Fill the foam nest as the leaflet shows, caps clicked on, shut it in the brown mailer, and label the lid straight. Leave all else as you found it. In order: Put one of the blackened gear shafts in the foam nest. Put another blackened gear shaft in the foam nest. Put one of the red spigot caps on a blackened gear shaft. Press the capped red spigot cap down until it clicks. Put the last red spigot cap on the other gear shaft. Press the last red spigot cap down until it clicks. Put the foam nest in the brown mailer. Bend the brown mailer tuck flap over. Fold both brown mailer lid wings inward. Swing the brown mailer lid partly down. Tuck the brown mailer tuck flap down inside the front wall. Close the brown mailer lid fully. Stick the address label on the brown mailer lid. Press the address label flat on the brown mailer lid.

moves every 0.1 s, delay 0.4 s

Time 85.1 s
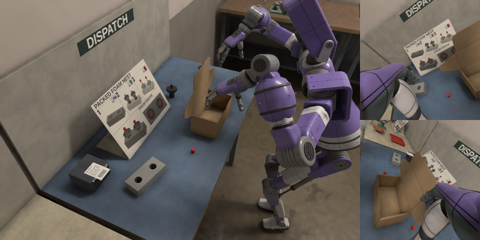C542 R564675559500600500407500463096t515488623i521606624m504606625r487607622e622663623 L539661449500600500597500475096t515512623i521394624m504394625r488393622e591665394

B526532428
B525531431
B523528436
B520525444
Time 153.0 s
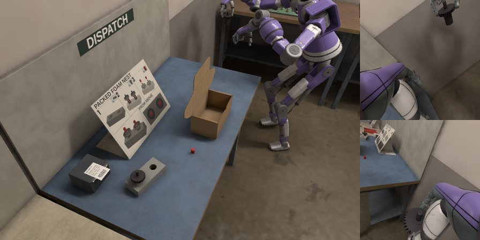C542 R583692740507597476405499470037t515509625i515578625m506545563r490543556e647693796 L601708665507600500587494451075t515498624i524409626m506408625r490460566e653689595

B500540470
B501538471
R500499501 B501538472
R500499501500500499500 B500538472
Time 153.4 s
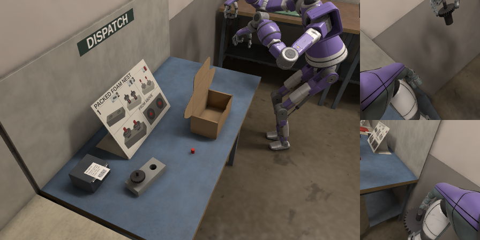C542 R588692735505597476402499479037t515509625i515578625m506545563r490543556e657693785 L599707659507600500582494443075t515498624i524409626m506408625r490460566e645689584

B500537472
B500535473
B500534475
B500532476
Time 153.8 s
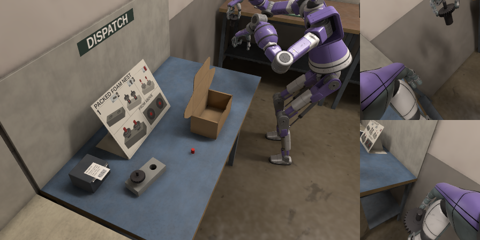C542 R592692730503597475401500487037t515509625i515578625m506545563r490543556e665693773 L596707653507600499577494436075t515498624i524409626m506408625r490460566e635689574

B500531476
B500530477
B500528479
B500526481
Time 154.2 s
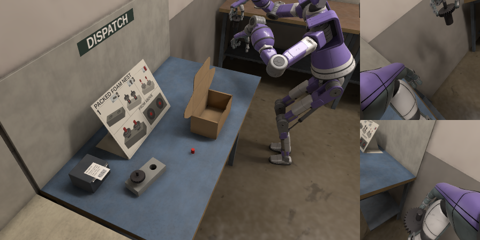C542 R596692724501597475400500495037t515509625i515578625m506545563r490543556e672693761 L594707647507600499571494430075t515498624i524409626m506408625r490460566e626689565

B500524482
B500523483
B500520485
B500518486
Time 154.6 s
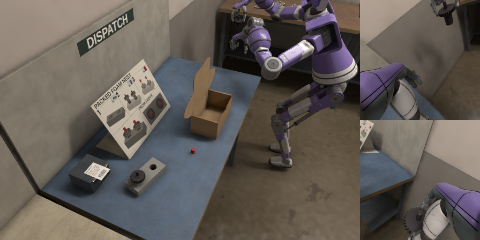C542 R599692719500597475400500502037t515509625i515578625m506545563r490543556e677693751 L591707643507600498566494425075t515498624i524409626m506408625r490460566e617689559

B500515489
B499513490
B499510492
B500508494
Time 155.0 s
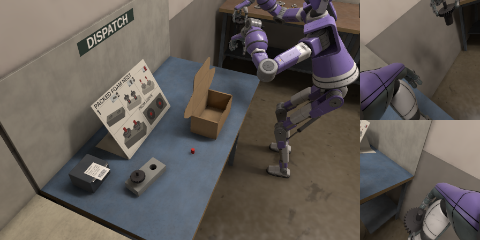C542 R600692715498597475400500507037t515509625i515578625m506545563r490543556e680693743 L589707639507600498562494422075t515498624i524409626m506408625r490460566e611689554

B500506496
B500504497
hold
hold
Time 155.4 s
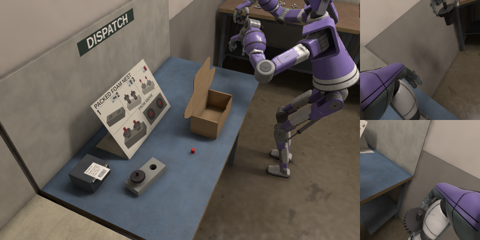C542 R601692714498597475400500510037t515509625i515578625m506545563r490543556e682693738 L588707638507600498560494420075t515498624i524409626m506408625r490460566e607689552

hold
hold
hold
hold
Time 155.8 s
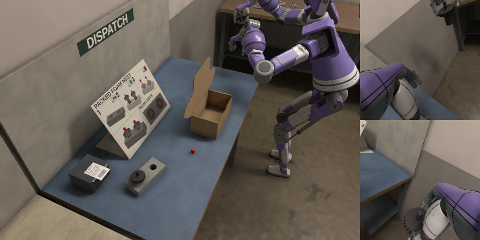C542 R602692713497597475401500511037t515509625i515578625m506545563r490543556e683693736 L588707637507600498560494420075t515498624i524409626m506408625r490460566e605689551

Lt500501500i499498500m500504500
Lt500504500i497494500m499518493
Lt500510500i494489500m499541474
Lt500512499i493489498m500542457
Lt500509498i494492498m501526463
Lm501508476
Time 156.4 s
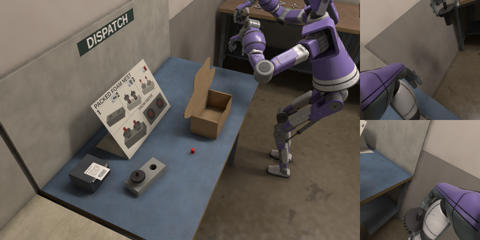C542 R602692713497597475401500511037t515509625i515578625m506545563r490543556e683693737 L588707637507600498560494420075t515498624i524408626m506409625r490460566e605689551

hold
Lt500501500m500501495
hold
Lt500498501i500501500
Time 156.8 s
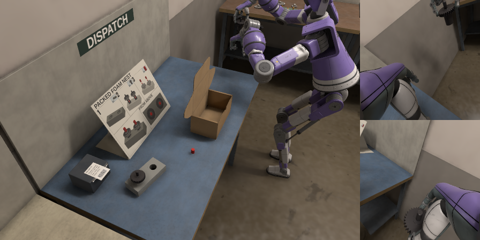C542 R602692713497597475401500511037t515509625i515578625m506545563r490543556e683693737 L588707637507600498560494420070t515510624i516396624m505455585r490460566e605689551

L492501496497492500500t500488502i500506502m500500499
L480502489492481499500i500511502
L469504482490476498500t500489500i500515501
L462507476491477499500t500491499i500512500
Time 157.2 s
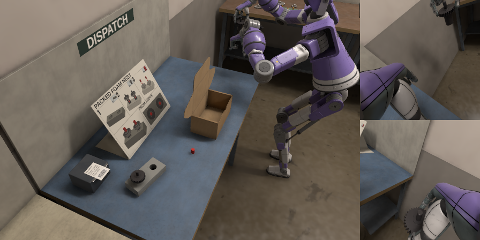C542 R602692713497597475401500511037t515509625i515578625m506545563r490543556e683693737 L588707637507600498560494420072t515513623i515394624m506457575r490460566e605689551

L461508472491480500500t500491500i500510500
L460508469492482501500t500488500i500511500
L461508467493484502500t500487500i500512500
L464509466493485502500t500489500i500511500
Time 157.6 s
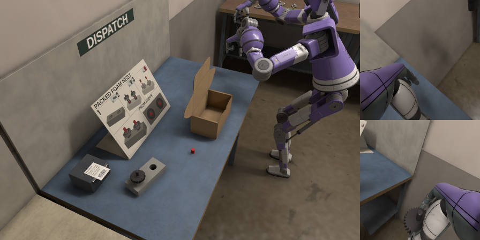C542 R602692713497597475401500511037t515509625i515578625m506545563r490543556e683693737 L582708634509599491573487433057t515502625i515403626m506457574r490460566e604687553

L465509464493484502500t500491500i500505500
L465509462493484503500t500499500i500505500
L467509461493485503500t500498500e501494494
L470509460493485503500t500498499i500505499e500494495
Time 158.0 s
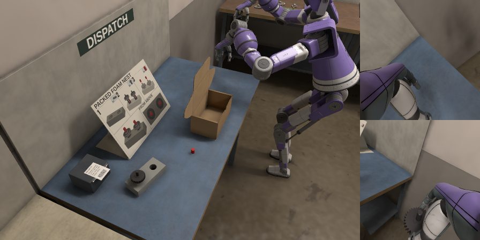C542 R602692713497597475401500511037t515509625i515578625m506545563r490543556e683693737 L562712619514597482591480463033t515487624i515420626m506457574r490460566e604685552

L471509458493483504500t501484497i501516496m500500498r500500498e501496495
L473511457493483504500t500497500i500504500m500499500r500500501
L476511457493482505500t501489498i501510498m500500498r500500499
L479512456492479506500t499507502i499492502m500500502r500500501
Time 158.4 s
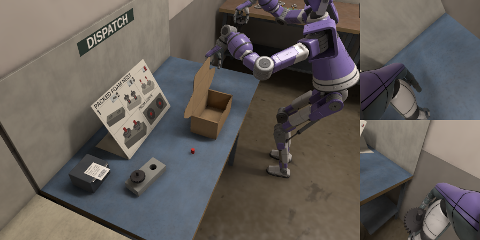C542 R602692713497597475401500511037t515509625i515578625m506545563r490543556e683693736 L548716602517596476597480487024t515481624i515427626m506457574r490460566e604684550

L484513461491476508500i499493501
L489516470491473509500r500500501
L494513482494480507500t500503500
L498506493497491504500
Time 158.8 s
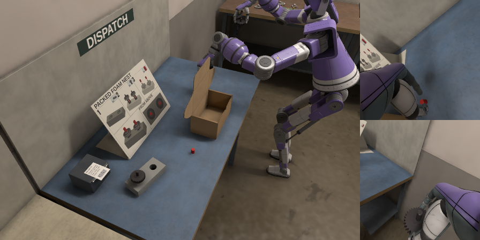C542 R602692713497597475401500511037t515509625i515578625m506545563r490543556e683693737 L537720586519594471598484511011t515472623i516436624m506457573r490460565e604683549

hold
hold
L501502500
L501511500
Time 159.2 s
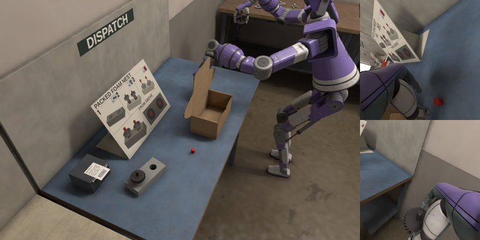C542 R602692713497597475401500511037t515509625i515578625m506545563r490543556e683693737 L531726570520592467588497547019t515477625i515429625m506457575r490460566e603685553

L501521500
L501523501
L501521501
L501518500
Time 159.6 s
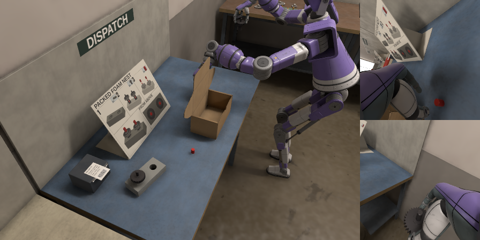C542 R602692713497597475401500511037t515509625i515578625m506545563r490543556e683693737 L531726569520592466586500550020t515478624i515429625m506457575r490460566e603685553

L501516500e501503501
L500509500
hold
hold
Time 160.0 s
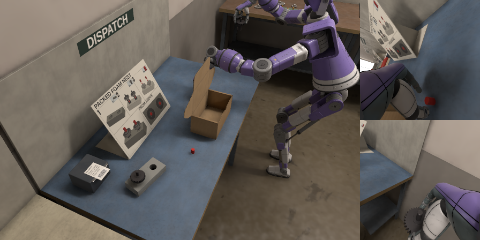C542 R602692713497597475401500511037t515509625i515578625m506545563r490543556e683693737 L531735570520592466586500550020t515478624i515429625m506457575r490460566e604689554

Lt500496500i500503500
Lt500494500i500505500
Lt500494500i500505500
Lt500495500i500505500
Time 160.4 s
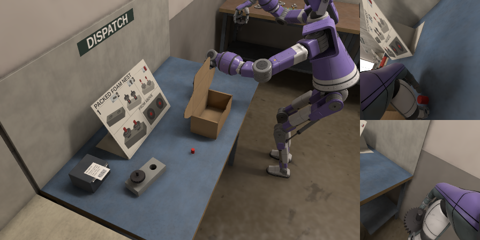C542 R602692713497597475401500511037t515509625i515578625m506545563r490543556e683693736 L531740570520592466586500550020t515478624i515429625m506457575r490460566e605690554

Lt500496500i500505500
Lt500496500i500505500
Lt500496500i500506500
Lt500496500i501506500
Lt500498499i500502499
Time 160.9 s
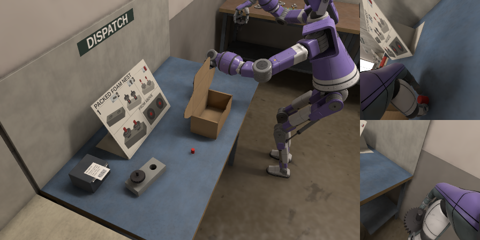C542 R602692713497597475401500511037t515509625i515578625m506545563r490543556e683693736 L531740570520592466586500550011t515472624i515434626m506457575r490460566e605690554

Lt501494498i501506498m500500498r500500499
Lt501491497i501508497m500500497r500500497
hold
Li501509498m500500497r500500497
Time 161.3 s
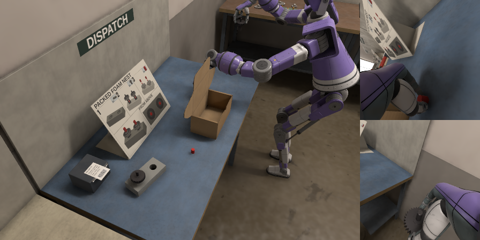C542 R602692713497597475401500511037t515509625i515578625m506545563r490543556e683693736 L531740570520592466586500550006t515468625i515439626m506457575r490460566e605690554

Li501509497m500500497r500500497
Lm500500497
R498496500 L501499500m500500497r500500497
R487484502496503500500 L501490500
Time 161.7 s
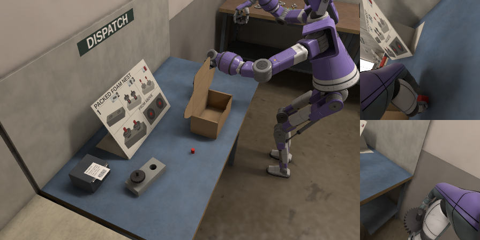C542 R602692713497597475401500511037t515509625i515578625m506545563r490543556e683693736 L531740570520592466586500550004t515467624i516440625m506457572r490460564e605690554

R475471505493506501500 L500479500i501508498m500500497r500499497
R468463506493507501500 L498472502501503501500
R467463506495507501500 L496468504502506501500m500500497r500499498
R471470506496509502500 L494461508502509502500
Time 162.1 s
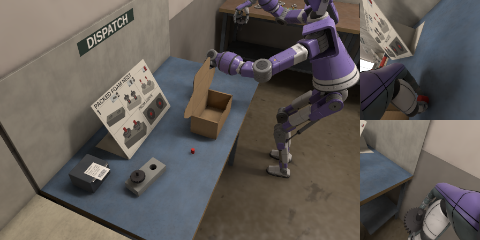C542 R601691713497597475401500511037t515509625i515578625m506545563r490543556e682693736 L531740570519592466586500550004t515468624i516441625m506456569r490460560e605690554

R476480507496510502500 L492455512502512503500m500500497r500499499
R486490505498507502500 L491453515503513503500
L491451516502512503500e495479500
L493450516501513502500m500499499r500499499e494477502
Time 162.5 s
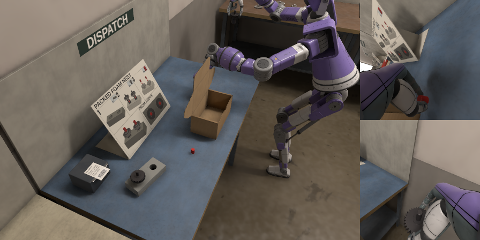C542 R588678715494594466402501520037t515509625i515578625m506545563r490543556e669684733 L530729571517593467589500546004t515467624i516440626m506456566r490459557e604686552

R501498500 L495451516501513502500e495479503
L497450516500514501500
L500454515499515500500
L502463514496517497500
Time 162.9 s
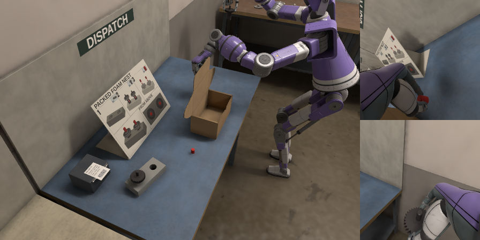C542 R581673717489592464404500530037t515509625i515578625m506545563r490543556e664680731 L526711576508594468595503531004t515467624i516440626m506456563r490458556e602678551

L503474513493518495500
L502486507495512497500
hold
hold
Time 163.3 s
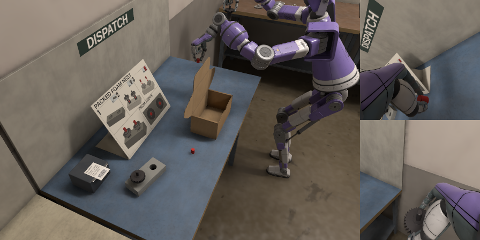C542 R581672717488593464405500530037t515509625i515578625m506545563r490543556e664680731 L524687584498594467600505508005t515467624i516440626m506455562r490457556e600669553

L500500500
hold
hold
B500502500
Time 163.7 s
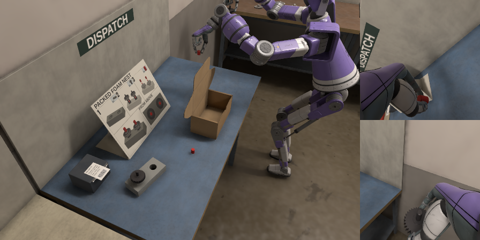C542 R581673717488593464405500530037t515509625i515578625m506545563r490543556e664680731 L525680587496592461600500490005t515467624i516440626m506455562r490457556e599665555

B500504500
B500505500
B500506500
B500508500
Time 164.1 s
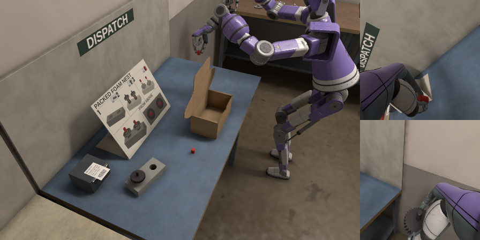C542 R581673717488593464405500530037t515509625i515578625m506545563r490543556e664680731 L525680587496592461600501491005t515467624i516440626m506455562r490457556e599665555

B501510500
B501511501
B500512501
B500514500
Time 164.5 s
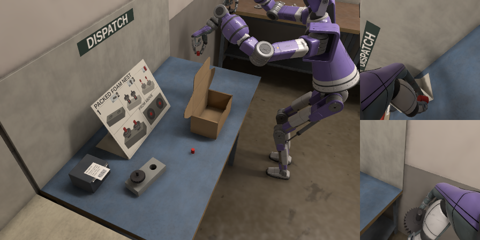C542 R580673715488593464405500530037t515509625i515578625m506545563r490543556e663680729 L524680585496592461600501491005t515467624i516440626m506455562r490457556e598665553

B500515500
B501516500
B501518501
B501519501
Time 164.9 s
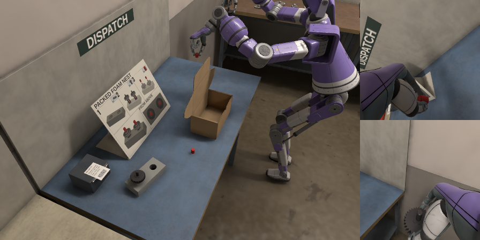C542 R578673710488593464404500530037t515509625i515578625m506545563r490543556e661680725 L522680580496592461600500491005t515467624i516440626m506455562r490457556e597665548

B500520500
B500521500
B501523501
B501524501
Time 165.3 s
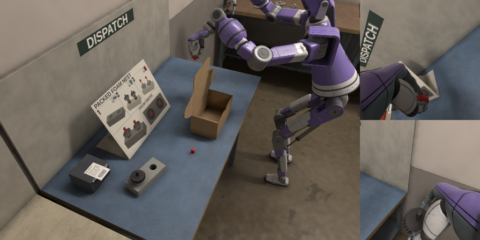C542 R575673704488592464404500530037t515509625i515578625m506545563r490543556e658680718 L519680574496592461600501491005t515467624i516440626m506455562r490457556e594665542

B501525500
B501526500
B500527501
B500528501
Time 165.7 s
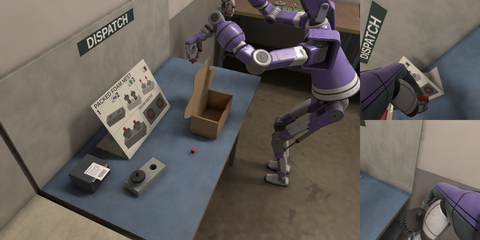C542 R571672693488592464404500529037t515509625i515578625m506545563r490543556e654680709 L515680563496592461600501491005t515467624i516440626m506455562r490457556e590665533

B501529501
B501530501
B501532501
B501533500
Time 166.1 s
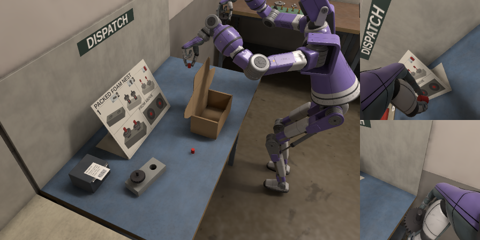C542 R567673682489592464404500529037t515509625i515578625m506545563r490543556e650680698 L511680552496592461600501491005t515467624i516440626m506455562r490457556e586665522

B501534500
B501534501
B501535501
B501536501
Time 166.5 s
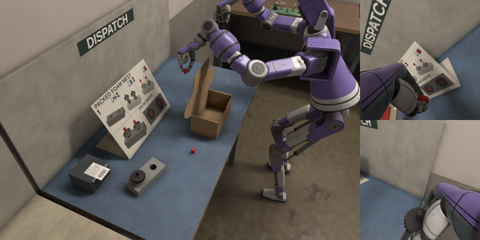C542 R562673671489592464404500529037t515509625i515578625m506545563r490543556e644680686 L506680541496592461600501491005t515467624i516440626m506455562r490457556e581665509

B501537501
B501537501
B501537501
B501537501
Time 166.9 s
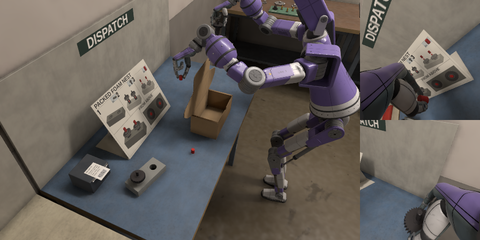C542 R555673655489593464404500529037t515509625i515578625m506545563r490543556e638680672 L500680525496592461600501492005t515467624i516440626m506455562r490457556e576665495

B501539501
B501539501
B501540501
B501540501
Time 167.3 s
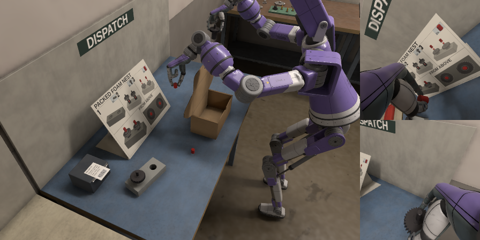C542 R549673641489593464404500529037t515509625i515578625m506545563r490543556e632680657 L495680511496592461600501492005t515467624i516440626m506455562r490457556e570665480

B501540501
B502541501
B502540501
B501541501
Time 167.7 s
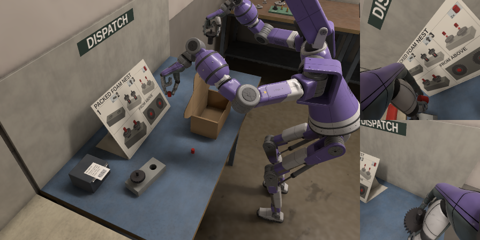C542 R542673623489593464404500528037t515509625i515578625m506545563r490543556e625680640 L488680492497592461600501492005t515467624i516440626m506455562r490457556e563665463

B501540501
B501540501
B501540501
B501540501
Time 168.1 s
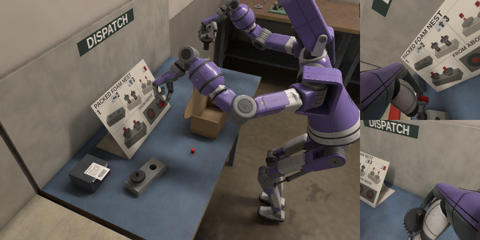C542 R535673606489593464404500528037t515509625i515578625m506545563r490543556e618680624 L481680475497592461600501493005t515467624i516440626m506455562r490457556e557665446

B501541501
B501541501
B501540501
B501540501
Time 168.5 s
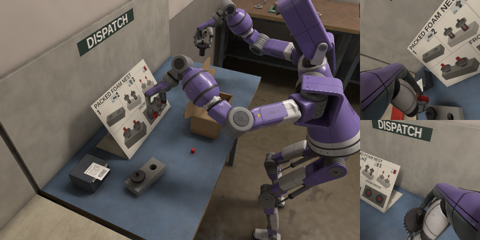C542 R529673591489593464404500528037t515509625i515578625m506545563r490543556e611680607 L475680460497592461600501493005t515467624i516440626m506455562r490457556e551665429

B501540501
B502540501
B502539501
B501537501
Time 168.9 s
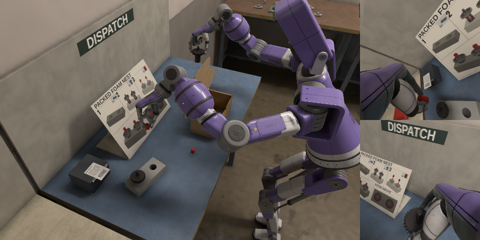C542 R521673572489593464404500527037t515509625i515578625m506545563r490543556e604680590 L468680441497592461600501493005t515467624i516440626m506455562r490457556e544665412

B501537500
B501537500
B501537501
B501535501
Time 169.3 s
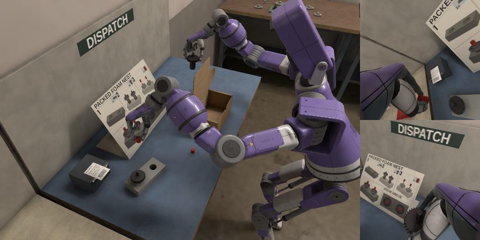C542 R515672557489593464404500527037t515509625i515578625m506545563r490543556e597680574 L462680426497592461600501493005t515467624i516440626m506455562r490457556e538665396

B501535501
B501535501
B501533501
Lt500492498i501509497 B501532501
